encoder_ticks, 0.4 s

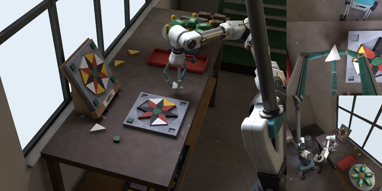R joints 137 53 -101 117 110 -93 -9, 597 -229 861, 0 0 -100, 32 95 0, 33, tips 0 -24 199, 20 11 200, -19 11 199. Torso joints 127. Base. Camera -59 1149 1974, 42 -67 -61, -85 -52 -1
3612,2656,894,3381,3295,988,1946,33,0,-24,199,20,11,200,-19,11,199,127,0,0,2048

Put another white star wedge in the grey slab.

3652,2540,893,3458,3356,1060,2438,18,0,-18,198,11,6,197,-10,6,196,125,0,0,2048
